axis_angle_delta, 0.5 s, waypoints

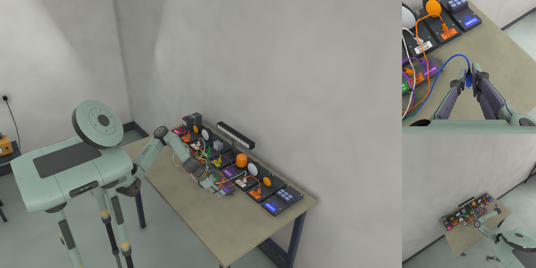R 617 -316 135, 50 -37 -78, -59 -81 0, 12. Base. Camera -176 -1238 1301, 49 68 -55, 80 -60 -1

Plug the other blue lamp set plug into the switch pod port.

position: 16.4 -12.3 0.5; rotation: -0.25 -0.50 0.83 20.6; gripper: 0.0
